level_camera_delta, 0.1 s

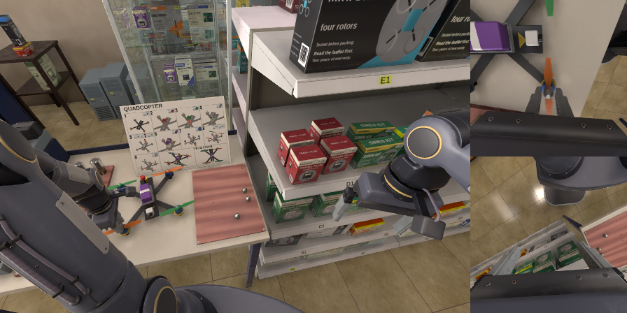R 276 396 200, 0 100 0, -97 0 23, 110. L -382 640 309, 0 100 0, 30 0 -95, 25. Base. Camera 701, 0 72 70, 100 0 0

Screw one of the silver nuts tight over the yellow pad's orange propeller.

R500500500 L500501500500442500500
